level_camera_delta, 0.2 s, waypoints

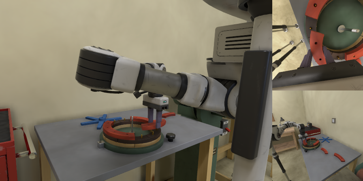R 84 254 736, 1 100 0, -59 0 81, 37. Base. Camera 351, 0 15 99, 100 -3 0

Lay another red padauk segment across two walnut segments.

R478500474499500500463 B500500500
